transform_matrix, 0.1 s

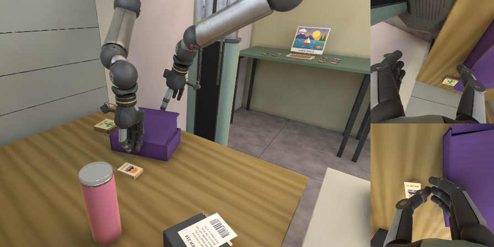R 445 -104 55, 1 0 -100, -100 -5 -1, 0, tips 0 -10 145, 23 2 146, 0 3 147, -23 2 146. L 167 -93 107, -10 -35 -93, 99 5 -12, 113, tips 0 63 147, 23 -68 147, 0 -68 147, -23 -68 147. Base. Camera 986 283 464, -84 -31 -45, -35 94 2
right matrix: 0.054 -0.999 0.010 0.445 -0.999 -0.054 -0.001 -0.104 0.002 -0.010 -1.000 0.055; gripper: 0.000; thumb: 0.000 -0.010 0.145; index: 0.023 0.002 0.146; middle: 0.000 0.003 0.147; ring: -0.023 0.002 0.146
left matrix: -0.088 0.991 -0.098 0.167 0.936 0.049 -0.348 -0.093 -0.340 -0.123 -0.932 0.107; gripper: 0.113; thumb: 0.000 0.063 0.147; index: 0.023 -0.068 0.147; middle: 0.000 -0.068 0.147; ring: -0.023 -0.068 0.147
base: 0.000 0.000 0.000

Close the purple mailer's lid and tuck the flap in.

right matrix: 0.055 -0.998 0.006 0.441 -0.998 -0.055 -0.003 -0.104 0.003 -0.006 -1.000 0.053; gripper: 0.001; thumb: 0.000 -0.006 0.144; index: 0.023 0.003 0.146; middle: 0.000 0.003 0.146; ring: -0.023 0.003 0.145
left matrix: -0.081 0.995 -0.051 0.186 0.938 0.059 -0.343 -0.092 -0.338 -0.076 -0.938 0.099; gripper: 0.122; thumb: 0.000 0.073 0.144; index: 0.023 -0.067 0.147
